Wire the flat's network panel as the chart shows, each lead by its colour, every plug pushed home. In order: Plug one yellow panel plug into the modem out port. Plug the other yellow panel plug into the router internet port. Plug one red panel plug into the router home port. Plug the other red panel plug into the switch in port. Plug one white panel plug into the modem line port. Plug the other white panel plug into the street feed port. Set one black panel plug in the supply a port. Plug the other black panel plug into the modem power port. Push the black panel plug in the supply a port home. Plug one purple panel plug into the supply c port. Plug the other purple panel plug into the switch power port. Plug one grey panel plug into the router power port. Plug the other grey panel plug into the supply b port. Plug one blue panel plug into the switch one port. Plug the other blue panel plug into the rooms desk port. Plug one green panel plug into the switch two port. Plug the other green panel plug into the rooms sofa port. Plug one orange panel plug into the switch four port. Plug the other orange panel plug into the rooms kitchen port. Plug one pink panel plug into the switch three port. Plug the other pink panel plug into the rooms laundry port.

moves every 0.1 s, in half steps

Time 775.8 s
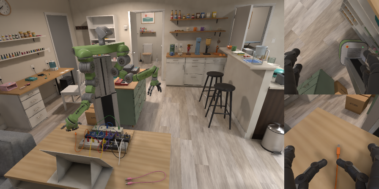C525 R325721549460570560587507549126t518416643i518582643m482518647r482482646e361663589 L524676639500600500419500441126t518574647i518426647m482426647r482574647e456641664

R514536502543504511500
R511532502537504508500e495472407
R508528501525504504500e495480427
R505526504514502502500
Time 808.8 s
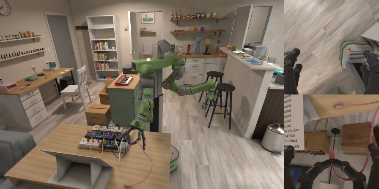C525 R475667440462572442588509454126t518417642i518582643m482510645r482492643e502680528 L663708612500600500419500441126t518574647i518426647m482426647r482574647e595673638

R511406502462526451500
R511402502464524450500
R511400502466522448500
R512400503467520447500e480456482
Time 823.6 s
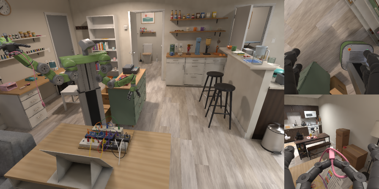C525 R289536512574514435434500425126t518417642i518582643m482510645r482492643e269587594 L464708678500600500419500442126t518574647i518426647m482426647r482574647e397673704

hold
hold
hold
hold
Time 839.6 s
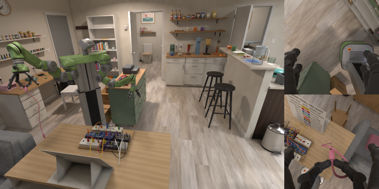C525 R290594503512595470407500464126t518417642i518582643m482510645r482492643e293580583 L464708678500600500419500442126t518574647i518426647m482426647r482574647e397673704

hold
hold
hold
hold
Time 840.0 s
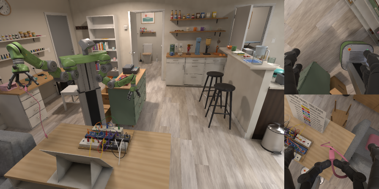C525 R290594503512595470407500464126t518417642i518582643m482510645r482492643e293580583 L464708678500600500419500442126t518574647i518426647m482426647r482574647e397673704

hold
hold
hold
hold
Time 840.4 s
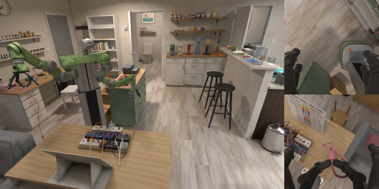C525 R290594503512595470407500464126t518417642i518582643m482510645r482492643e293580583 L464708678500600500419500442126t518574647i518426647m482426647r482574647e397673704

hold
hold
hold
hold
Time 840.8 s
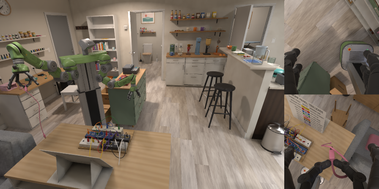C525 R290594503512595470407500464126t518417642i518582643m482510645r482492643e293580583 L464708678500600500419500442126t518574647i518426647m482426647r482574647e397673704

hold
hold
hold
hold
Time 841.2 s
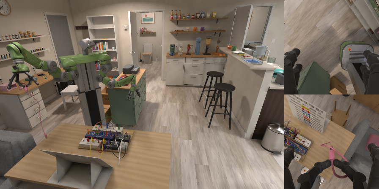C525 R290594503512595470407500464126t518417642i518582643m482510645r482492643e293580583 L464708678500600500419500442126t518574647i518426647m482426647r482574647e397673704

hold
hold
hold
hold
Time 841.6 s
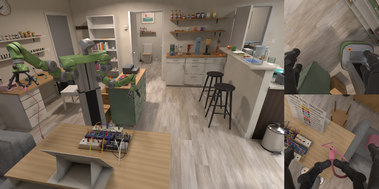C525 R290594503512595470407500464126t518417642i518582643m482510645r482492643e293580583 L464708678500600500419500442126t518574647i518426647m482426647r482574647e397673704

hold
hold
hold
hold
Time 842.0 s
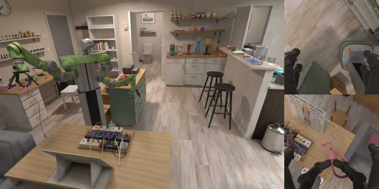C525 R290594503512595470407500464126t518417642i518582643m482510645r482492643e293580583 L464708678500600500419500442126t518574647i518426647m482426647r482574647e397673704

hold
hold
hold
hold
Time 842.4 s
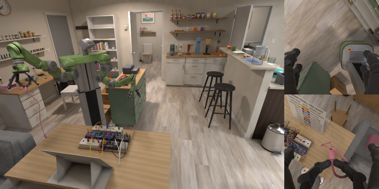C525 R290594503512595470407500464126t518417642i518582643m482510645r482492643e293580583 L464708678500600500419500442126t518574647i518426647m482426647r482574647e397673704

hold
hold
hold
hold
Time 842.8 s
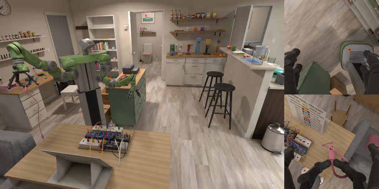C525 R290594503512595470407500464126t518417642i518582643m482510645r482492643e293580583 L464708678500600500419500442126t518574647i518426647m482426647r482574647e397673704

hold
hold
hold
hold
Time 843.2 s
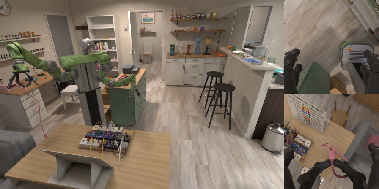C525 R290594503512595470407500464126t518417642i518582643m482510645r482492643e293580583 L464708678500600500419500442126t518574647i518426647m482426647r482574647e397673704

hold
hold
hold
hold
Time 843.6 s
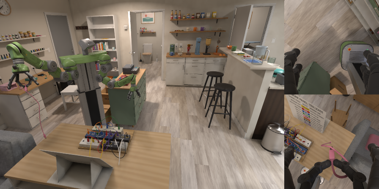C525 R290594503512595470407500464126t518417642i518582643m482510645r482492643e293580583 L464708678500600500419500442126t518574647i518426647m482426647r482574647e397673704

hold
hold
hold
hold
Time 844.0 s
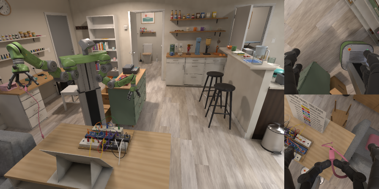C525 R290594503512595470407500464126t518417642i518582643m482510645r482492643e293580583 L464708678500600500419500442126t518574647i518426647m482426647r482574647e397673704

hold
hold
hold
hold
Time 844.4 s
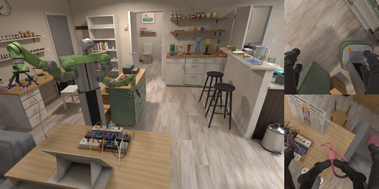C525 R290594503512595470407500464126t518417642i518582643m482510645r482492643e293580583 L464708678500600500419500442126t518574647i518426647m482426647r482574647e397673704

hold
hold
hold
hold
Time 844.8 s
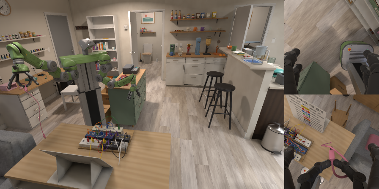C525 R290594503512595470407500464126t518417642i518582643m482510645r482492643e293580583 L464708678500600500419500442126t518574647i518426647m482426647r482574647e397673704

hold
hold
hold
hold
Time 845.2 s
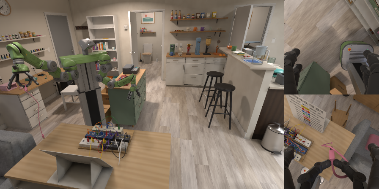C525 R290594503512595470407500464126t518417642i518582643m482510645r482492643e293580583 L464708678500600500419500442126t518574647i518426647m482426647r482574647e397673704

hold
R502512503504500502500
R504528502510500503500
R507548500516500506500
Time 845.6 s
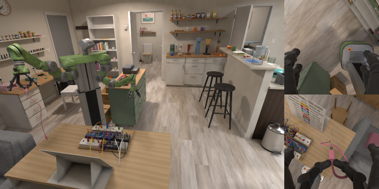C525 R291598503511596474407501464126t518417642i518582643m482510645r482492643e294581583 L464708678500600500419500442126t518574647i518426647m482426647r482574647e397673704

R509560496520500508500
R509568496521498509500
R509568499521498509500
R507560500519498509500
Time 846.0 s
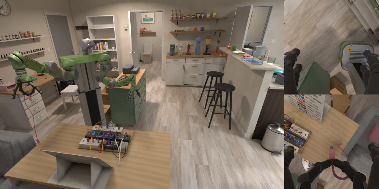C525 R292613502505599489407500463126t518417642i518582643m482510645r482492643e296583578 L464708678500600500419500442126t518574647i518426647m482426647r482574647e397673704

R506548498516500508500
R506538501513500505500
R505528504510500503500e508522484
R502516506
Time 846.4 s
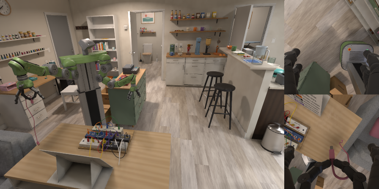C525 R293620501501600498407500463126t518417642i518582643m482510645r482492643e298585574 L464708678500600500419500442126t518574647i518426647m482426647r482574647e397673704

R502506506501500502500
hold
hold
hold
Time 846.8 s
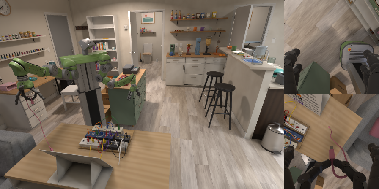C525 R293621501501600498407500463126t518417642i518582643m482510645r482492643e298587574 L464708678500600500419500442126t518574647i518426647m482426647r482574647e397673704

R499498506
hold
hold
hold
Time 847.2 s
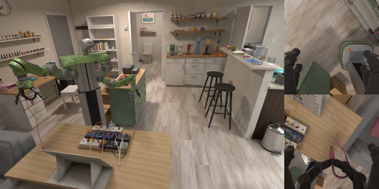C525 R293621501501600498407500463126t518417642i518582643m482510645r482492643e298587574 L464708678500600500419500442126t518574647i518426647m482426647r482574647e397673704

hold
hold
hold
hold
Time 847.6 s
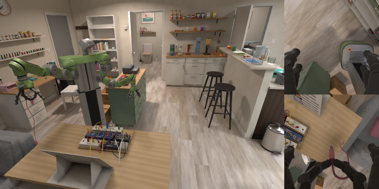C525 R293621501501600498407500463126t518417642i518582643m482510645r482492643e298587574 L464708678500600500419500442126t518574647i518426647m482426647r482574647e397673704

hold
hold
hold
hold
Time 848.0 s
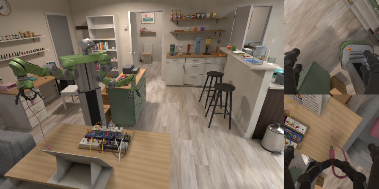C525 R293621501501600498407500463126t518417642i518582643m482510645r482492643e298587574 L464708678500600500419500442126t518574647i518426647m482426647r482574647e397673704

hold
hold
hold
hold
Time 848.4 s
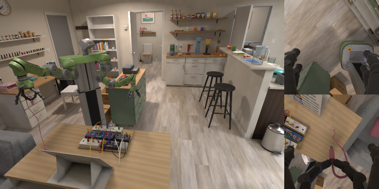C525 R293621501501600498407500463126t518417642i518582643m482510645r482492643e298587574 L464708678500600500419500442126t518574647i518426647m482426647r482574647e397673704

hold
hold
hold
hold
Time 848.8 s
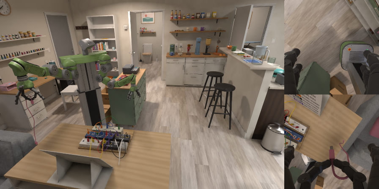C525 R293621501501600498407500463126t518417642i518582643m482510645r482492643e298587574 L464708678500600500419500442126t518574647i518426647m482426647r482574647e397673704

hold
hold
hold
hold
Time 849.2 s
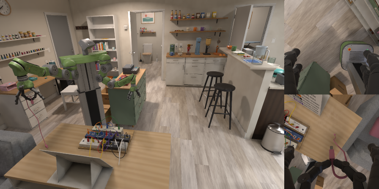C525 R293621501501600498407500463126t518417642i518582643m482510645r482492643e298587574 L464708678500600500419500442126t518574647i518426647m482426647r482574647e397673704

hold
hold
hold
hold
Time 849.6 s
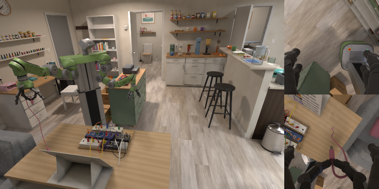C525 R293621501501600498407500463126t518417642i518582643m482510645r482492643e298587574 L464708678500600500419500442126t518574647i518426647m482426647r482574647e397673704

hold
hold
hold
hold
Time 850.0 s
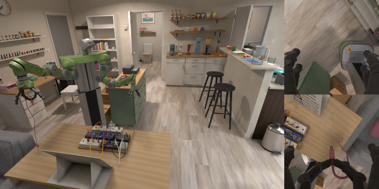C525 R293621501501600498407500463126t518417642i518582643m482510645r482492643e298587574 L464708678500600500419500442126t518574647i518426647m482426647r482574647e397673704

hold
hold
hold
hold
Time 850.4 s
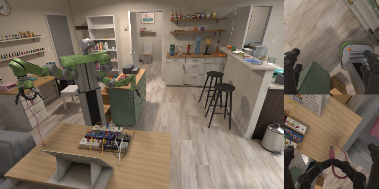C525 R293621501501600498407500463126t518417642i518582643m482510645r482492643e298587574 L464708678500600500419500442126t518574647i518426647m482426647r482574647e397673704

hold
hold
hold
hold
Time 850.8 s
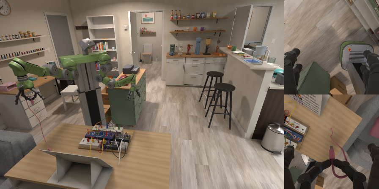C525 R293621501501600498407500463126t518417642i518582643m482510645r482492643e298587574 L464708678500600500419500442126t518574647i518426647m482426647r482574647e397673704

hold
hold
hold
hold
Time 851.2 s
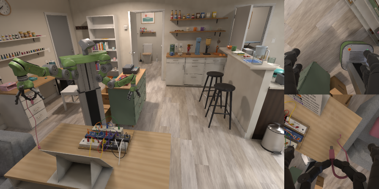C525 R293621501501600498407500463126t518417642i518582643m482510645r482492643e298587574 L464708678500600500419500442126t518574647i518426647m482426647r482574647e397673704

hold
hold
hold
R501500504
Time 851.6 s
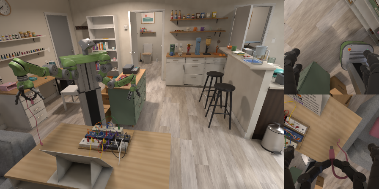C525 R293621501501600498407500463126t518417642i518582643m482510645r482492643e298587574 L464708678500600500419500442126t518574647i518426647m482426647r482574647e397673704

R502514503
R505532504500498500500
R510542507497486502500
R518542512491476504500
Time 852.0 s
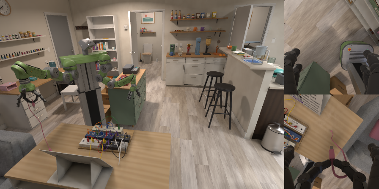C525 R294627501500600497410499457126t518417642i518582643m482510645r482492643e299592574 L464708678500600500419500442126t518574647i518426647m482426647r482574647e397673704

R527542517486462508500
R535538524481450511500
R543536529479442515500
R550536533477438516500
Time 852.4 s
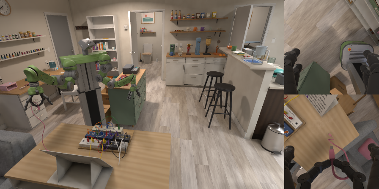C525 R302636505496598482431484430126t518417642i518582643m482510645r482492643e304612581 L464708678500600500419500442126t518574647i518426647m482426647r482574647e397673704

R556536536478438518500
R560536539478440521500
R566536541478440521500e536588558
R572540542479440522500
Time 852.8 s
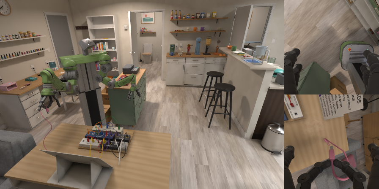C525 R314644512494593463469463412126t518417642i518582643m482510645r482492643e310634592 L464708678500600500419500442126t518574647i518426647m482426647r482574647e397673704

R574542545480442527500
R579546549481442528500
R583554554484444529500
R588562555485444530500e531582571
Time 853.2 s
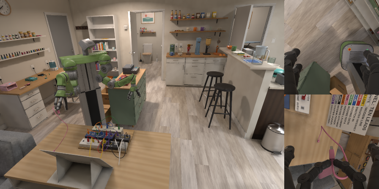C525 R331654522494585448514449415126t518417642i518582643m482510645r482492643e318654603 L464708678500600500419500442126t518574647i518426647m482426647r482574647e397673704

R590568556487444534500
R590570556490444534500
R587576556494448533500
R583582554499450533500
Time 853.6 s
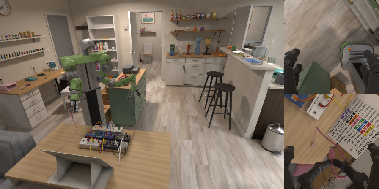C525 R349669533495580440556453432126t518417642i518582643m482510645r482492643e323670617 L464708678500600500419500442126t518574647i518426647m482426647r482574647e397673704

R579588552503450535500
R576590551506450535500
R571594550509450533500
R564596548513450532500
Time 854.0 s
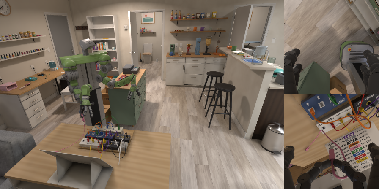C525 R365688544496581442586473456126t518417642i518582643m482510645r482492643e325680626 L464708678500600500419500442126t518574647i518426647m482426647r482574647e397673704

R554600540518448532500
R543596533522446531500
R529594523519456523500
R515590514514472512500
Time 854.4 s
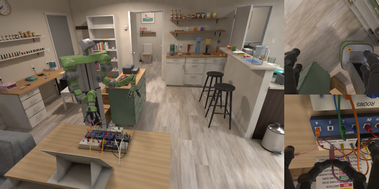C525 R373708550497588452599496485126t518417642i518582643m482510645r482492643e326685629 L464708678500600500419500442126t518574647i518426647m482426647r482574647e397673704

R503584508506488505500
R498572504503496500500
R500556503
R498540501
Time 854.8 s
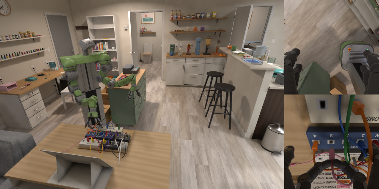C525 R373722551497589454599497489126t518417642i518582643m482510645r482492643e323689632 L464708678500600500419500442126t518574647i518426647m482426647r482574647e397673704

R498522501
hold
Re500510500
R497500500
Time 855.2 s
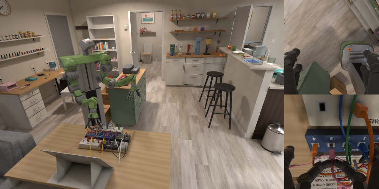C525 R373724551498589454599497489126t518417642i518582643m482510645r482492643e323691632 L464708678500600500419500442126t518574647i518426647m482426647r482574647e397673704

hold
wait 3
R497502500
R496502498
hold
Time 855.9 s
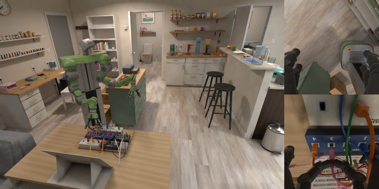C525 R373724550498589454599497488126t518417642i518582643m482510645r482492643e323691632 L464708678500600500419500442126t518574647i518426647m482426647r482574647e397673704

hold
hold
R500500500503500500500
R500500500507500500500
R500500497510500497500
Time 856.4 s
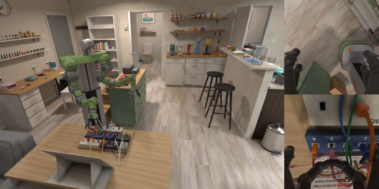C525 R373724550498590456599497488126t518417642i518582643m482510645r482492643e323690631 L464708678500600500419500442126t518574647i518426647m482426647r482574647e397673704

R500500497510500497500
R499502498507500500500
R497506500
R498508501
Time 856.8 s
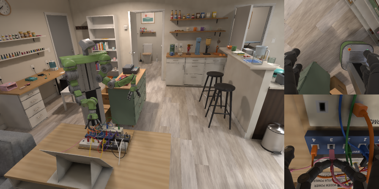C525 R373725550498592460599497488126t518417642i518582643m482510645r482492643e324689629 L464708678500600500419500442126t518574647i518426647m482426647r482574647e397673704

R498508501
R498508501
R498510501
R500510500
